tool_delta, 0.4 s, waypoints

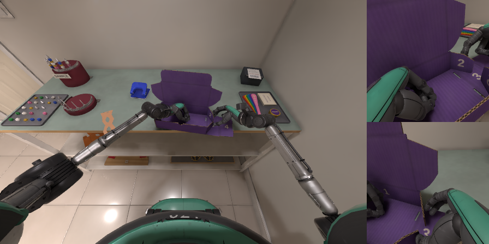R 160 482 392, -66 75 7, 10 -1 100, 47, tips 15 16 124, 24 78 125, 6 78 125, -10 40 66, -22 39 60. L 17 504 410, 49 87 -8, -37 12 -92, 0, tips 16 -42 123, 24 -51 125, 5 -48 121, -10 -41 60, -21 -40 55. Base. Head 0 46. Camera 1302, 0 79 61, 100 0 0

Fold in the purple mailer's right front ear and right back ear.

R528498530498495494499t500500500i500498500m500500500r499500500l500499500 L492507513498500499500t501497499i500503499m499498503r500500500l501500500 B500500500 E500500
